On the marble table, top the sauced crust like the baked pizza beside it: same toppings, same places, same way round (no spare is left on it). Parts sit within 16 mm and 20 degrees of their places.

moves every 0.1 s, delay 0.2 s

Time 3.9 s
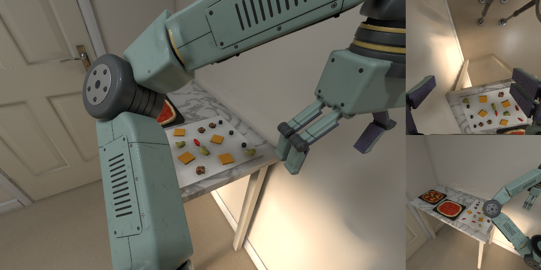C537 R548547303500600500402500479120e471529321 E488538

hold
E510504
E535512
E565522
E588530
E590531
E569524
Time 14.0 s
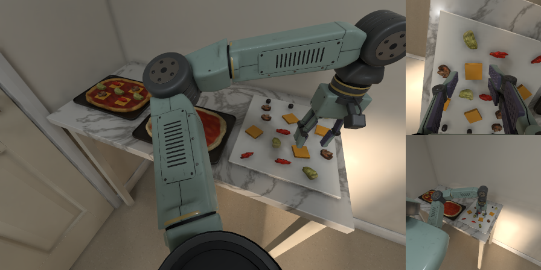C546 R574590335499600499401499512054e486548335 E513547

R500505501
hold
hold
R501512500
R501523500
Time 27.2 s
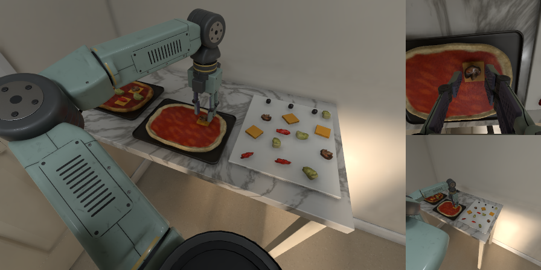C546 R505591369500600500589500454041e442541306 E513547

R549498478500494500500e518500519
R550500477500494500500
R549500477500494500500e524497520
R548500478499494499500e525505523
R549501477499493499500e529501522
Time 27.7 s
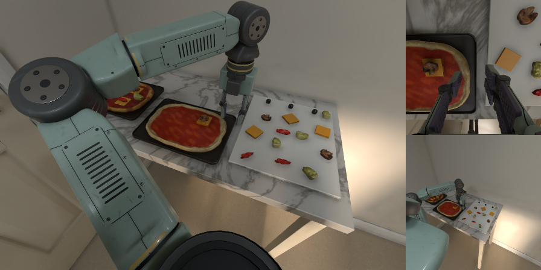C546 R529588358499600501592501462041e452539315 E513547

R549504478500494500500e531504523
R546508479500495500500e531510524
R537514483500495499500e525510519
R524517489500496499500e516506511
R511511495
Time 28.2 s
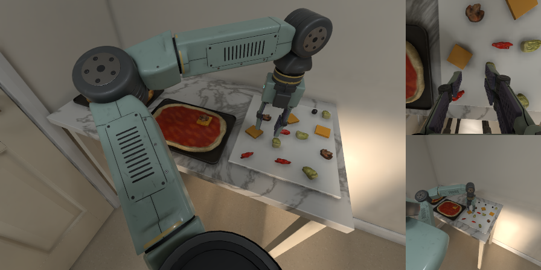C546 R554591346499600500596501472041e468542327 E513547

R504505498
hold
hold
R500509501500501500495
R500517502
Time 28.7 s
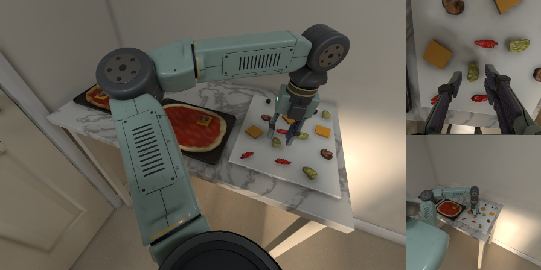C546 R558595344500600500597500474041e470543328 E513547

R500515502500501500500
hold
hold
hold
hold
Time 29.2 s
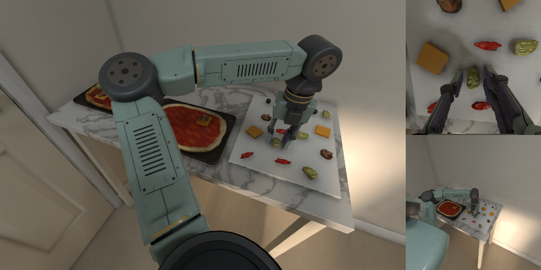C546 R558600345500600500596500473036e470545329 E513547

hold
R500500500500500500483
hold
hold
hold
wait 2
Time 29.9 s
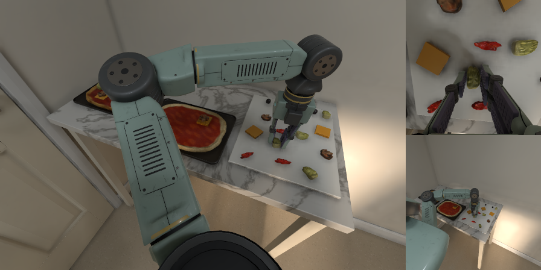C546 R558599345500600500596500473022e470545329 E513547

R500494500
R499481500
R488473504500505500500
R470475509500513500500
R455483514499520500500
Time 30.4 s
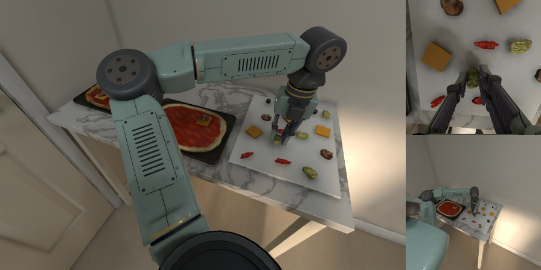C546 R557593345500600500596500471021e469543327 E513547

R448492516499526500500
R447498517500529500500
R447500517500530501500e466509478
R447500517500530501500e469503475
R447500516500530501500e471497472
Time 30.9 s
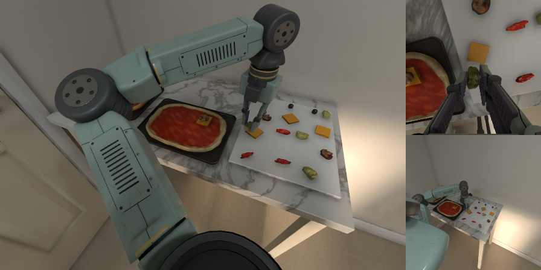C546 R531588353501600500573499432021e451549318 E513547

R447501516500530500500e473500473
R447500516500530500500e477497473
R448500516500530501500e480500476
R447500517501530501500e483495475
R447500517501530500500e485500479
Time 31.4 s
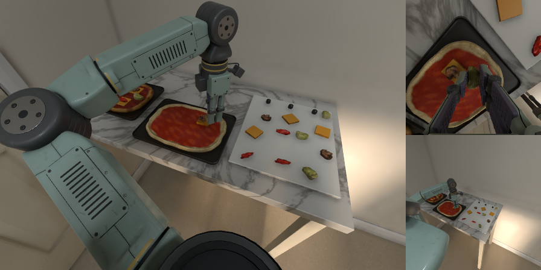C546 R504588362500600499528499404021e437549305 E513547

R446500517500531500500e488499481
R448503516500530500500e491500485
R448506516501528501500e491505488
R455510514501524501500
R468515511500520501500e494510496
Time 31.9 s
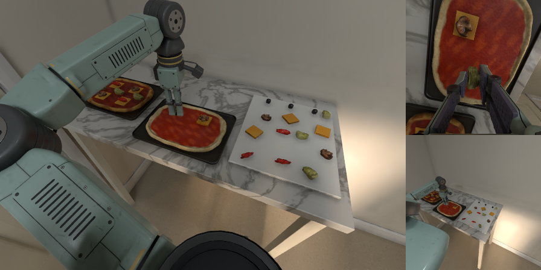C546 R476589371501600500476500403021e431550295 E513547

R481514506500513501500e497503496
R492508503500506501500
hold
hold
hold
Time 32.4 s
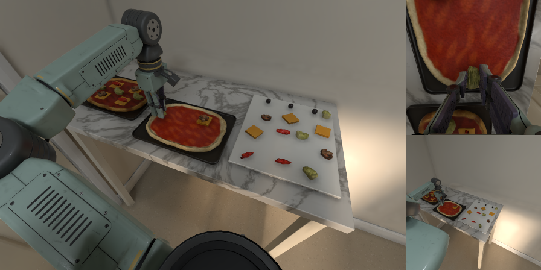C546 R466594374500600499457499410021e429552294 E513547

hold
R501505500
R501511500
R500512500500500499500
R500508500
hold
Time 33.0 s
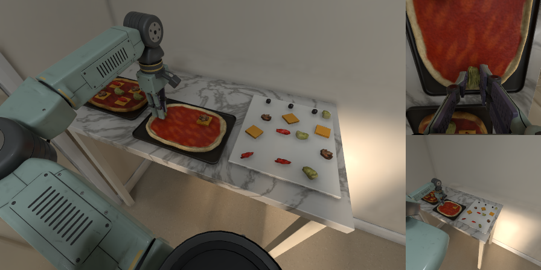C546 R466597374500600500457499410021e428554294 E513547

R500501500501500500497
hold
R500501500500500500500
hold
hold
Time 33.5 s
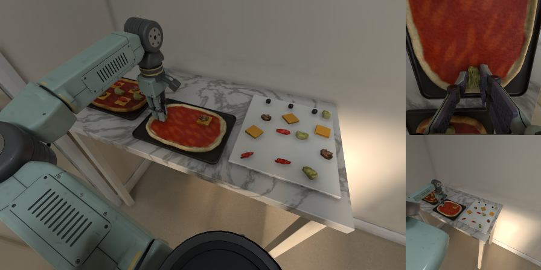C546 R466598374500600500457501410021e428554294 E513547

R500500500500500500515
hold
R500499500
R500496500
R501486500
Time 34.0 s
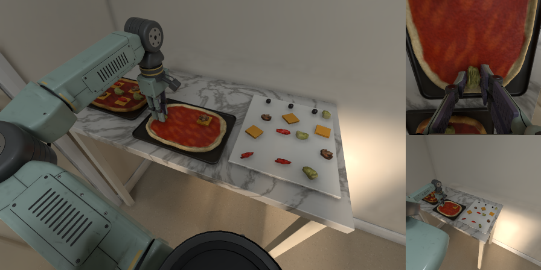C546 R466598374500600500457500410032e428554294 E513547

R505478499
R522477496500499500500
R540483493500498500500
R551490491500497500500
R554496489500496500500
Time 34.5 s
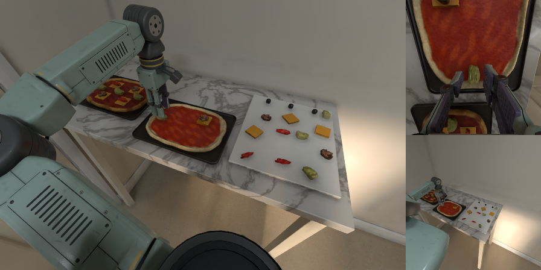C546 R472590373500600500458500409036e431549296 E513547

R553499489500495500500
R554500490499495500500
R552500490499496499500
R553500490500496499500
R554500490500496499500
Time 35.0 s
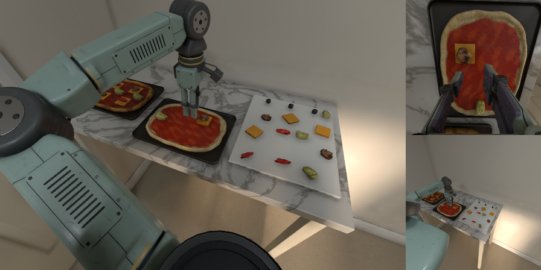C546 R500588367499600500465500406036e439544305 E513547

R554500490500496500500
R554500490500496500500
R553500490500495500500e529497524
R553500490500495499500e531504527
R553500490500496499500e533502525
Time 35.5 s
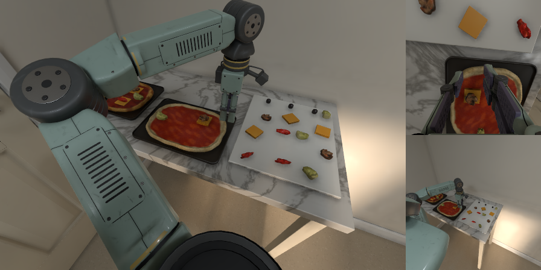C546 R527588362499600500472500404036e453540316 E513547

R554500490500496499500
R554500490500496500500
R552500490500496500500e542502521
R553501490500496499500e543510522
R552505491501496499500e542509518
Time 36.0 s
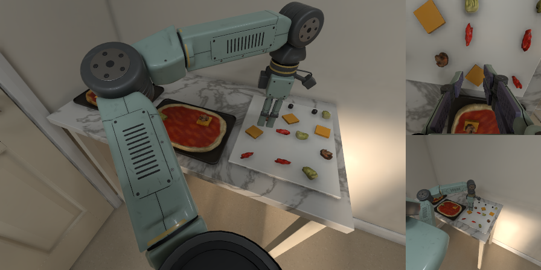C546 R555588357499600500480499402036e474540328 E513547

R551508490501496499500
R540513492500497500500
R527516495500497499500
R513512498
hold
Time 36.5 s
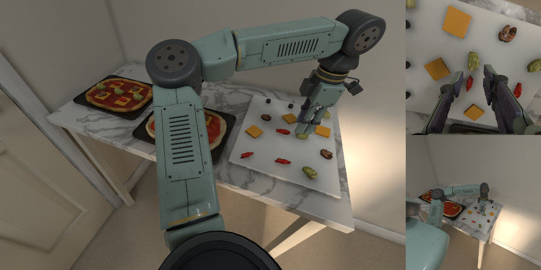C546 R579592352499600500486500401036e493543335 E513547

R500500500
hold
R500502500
R500510500500502500500
R500517500500503500500
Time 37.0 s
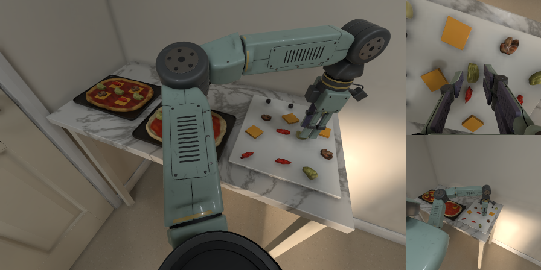C546 R581595351500600500487500401036e493543335 E513547

R500514501
hold
R500500500
hold
R500500500500500500483
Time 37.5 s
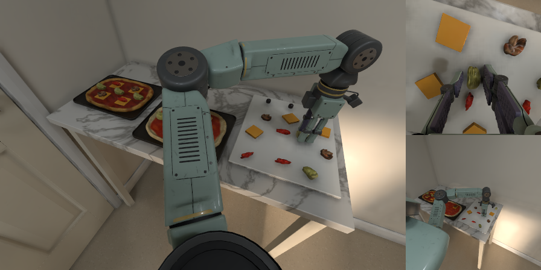C546 R582599352500600500485500401036e493546336 E513547

hold
hold
hold
hold
hold
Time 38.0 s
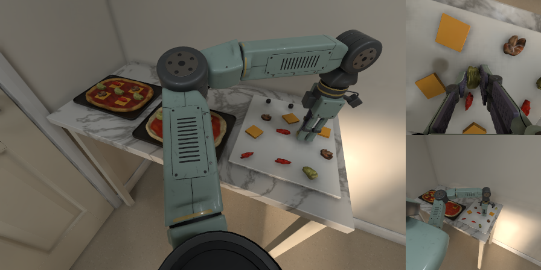C546 R582599352500600500485500401021e493546336 E513547

R500499500
R499488500
R495476500
R479473501500502501500
R462479502500504501500
R450488503500506500500
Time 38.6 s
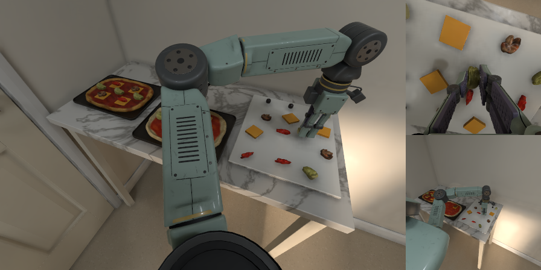C546 R580593352500600500484500401021e490542334 E513547

R448494503500507500500
R447499504500507500500
R446500504499507501500
R445500503499507501500
R446500503499507501500
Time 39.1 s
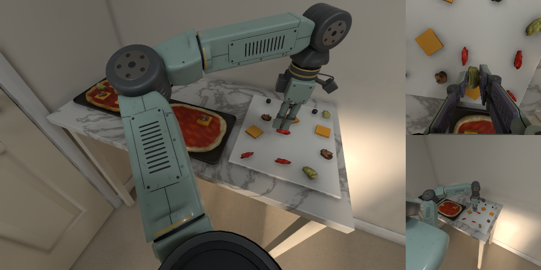C546 R554588353501600501474501404021e466544327 E513547

R446500503500507500500
R447501503500507500500
R446502503500507501500e464503470
R449505503500506501500e468496467
R459508502500505501500e476500474
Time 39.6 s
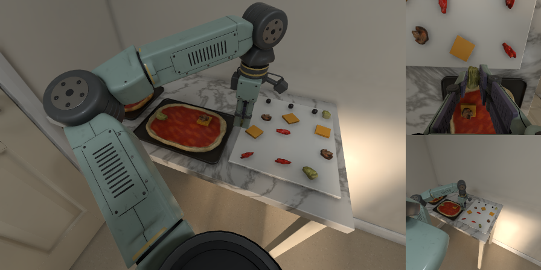C546 R526588355501600500461501408021e445549314 E513547

R470510502499504500500e483507483
R484507501e491506492
R494502500500501501500
R500500500
hold
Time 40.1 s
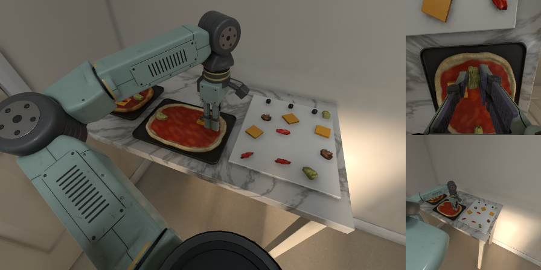C546 R510592356501600500455500411021e437551305 E513547

hold
hold
R500509500
R500517500
R500517500
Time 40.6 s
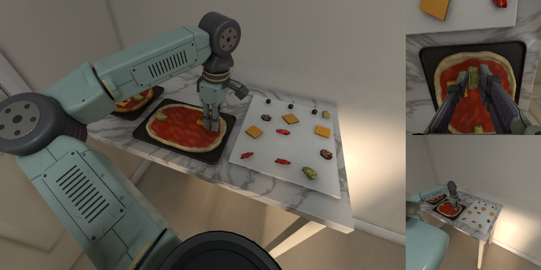C546 R510592356500600500455500411021e437551306 E513547

R500511500
R500505500
hold
hold
R500500500500500500533
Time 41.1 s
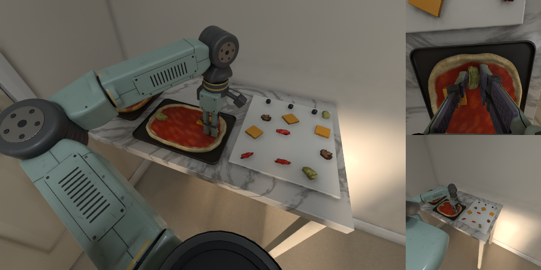C546 R510599356500600500455500411021e436553306 E513547

R500499500
hold
R500497500
R500490500
R502482500500498500500
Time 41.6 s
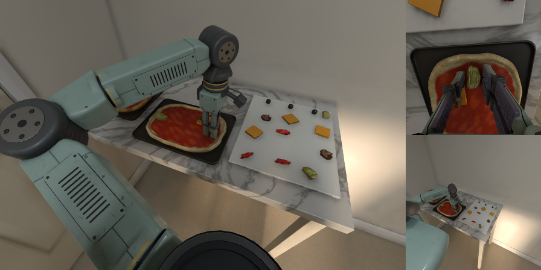C546 R510598356500600500455500411040e436553306 E513547

R513479500500489500500
R525481501500478500500
R534487501500469500500
R539493501500463499500
R539499501500462500500e526484516
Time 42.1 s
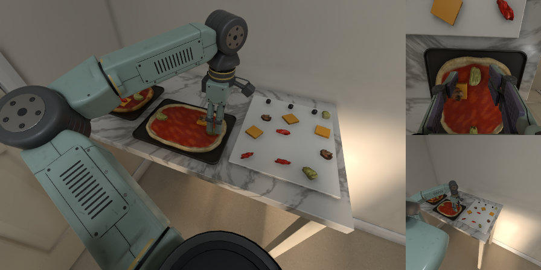C546 R517590356500600500475500403054e443544309 E513547

R539502501500461500500e527494521
R540506501500462500500e526498521
R537509501501465499500e524506522
R528513500501470499500e518508517
R518515500500478500500
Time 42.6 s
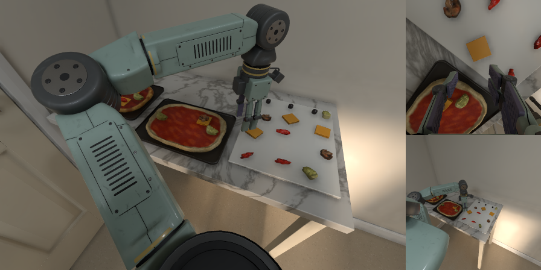C546 R537590357500600500541500409054e457541320 E513547

R509510500500487500500
hold
hold
hold
R500512500
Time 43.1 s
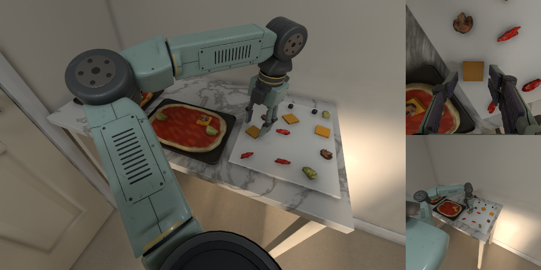C546 R544595357500600500564500423054e461541322 E513547

R500522500
R500518500
hold
hold
hold
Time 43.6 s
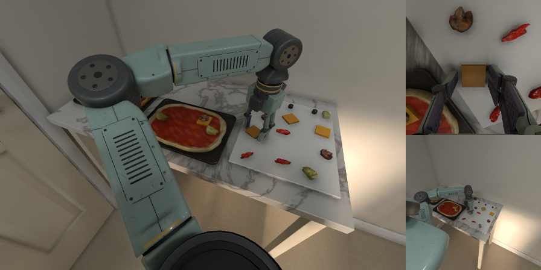C546 R544601356500600500564500423054e460544323 E513547

R500500500500500500486
hold
hold
hold
R500498500
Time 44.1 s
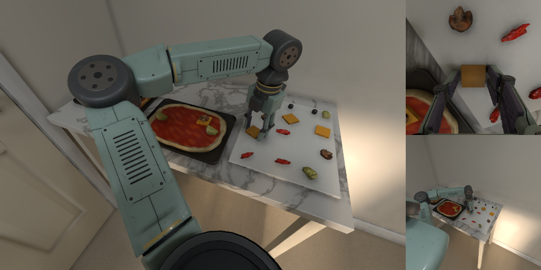C546 R544601356500600500564500423044e460544323 E513547

R499488500500500500497
R496477501
R483472506500497500500
R468475512500494500500
R457484515500491499500
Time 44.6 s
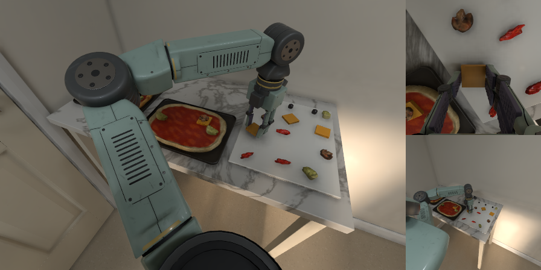C546 R543594357500600500564500423041e459541321 E513547

R453493516500490500500
R451499517500489500500
R452500518500489500500
R450501518500489500500
R450500517499490501500
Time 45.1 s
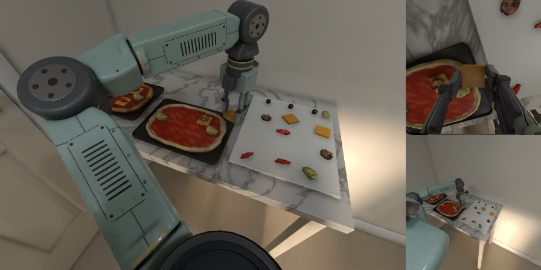C546 R520589365501600500576500435041e446541311 E513547

R452500517500490501500
R453501517500489501500
R451504517500489500500
R454507516500491500500
R464511513501492501500
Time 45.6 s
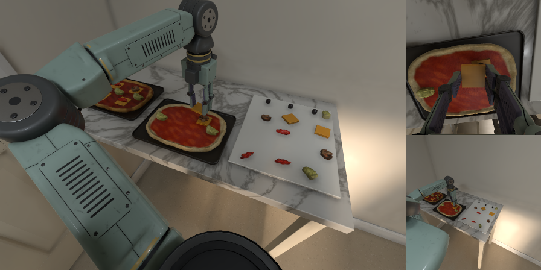C546 R494589374501600500587499451041e439544304 E513547

R475514509500494501500
R487510505
hold
hold
hold
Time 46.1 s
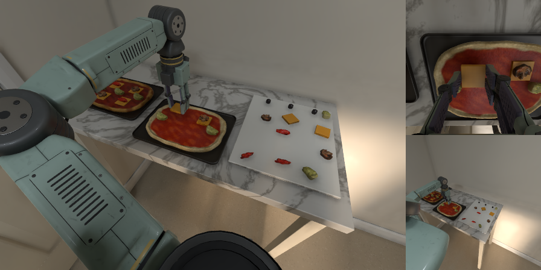C546 R480594379501600499592499461041e436547302 E513547

hold
R500508500501499500500
R500515500
R500515499500500500500
R501510500
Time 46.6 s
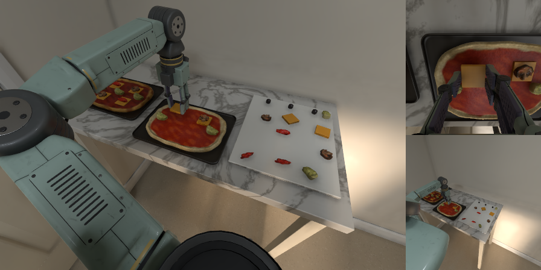C546 R480596379500600500592500461041e435548301 E513547

hold
hold
hold
R500500500500500500513
hold
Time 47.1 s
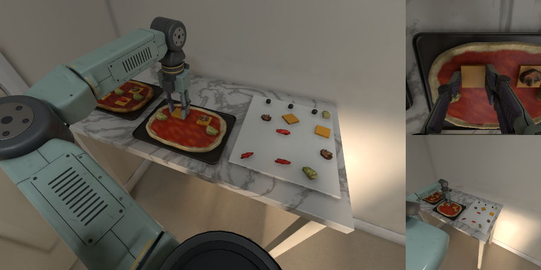C546 R480600379500600500592500461041e435549302 E513547

R500499500
R500496500
R501486500
R505476499
R522475496
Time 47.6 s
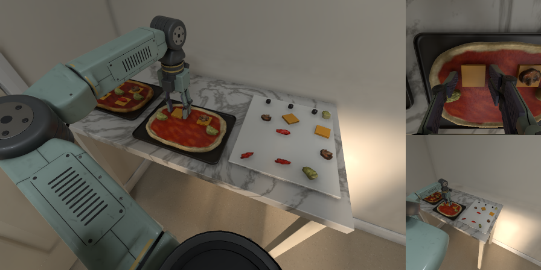C546 R480597379500600500592500461054e435548302 E513547

R541480492500501500500
R553489491500502500500
R556495490500502500500
R556499490500502500500
R555500490500502500500
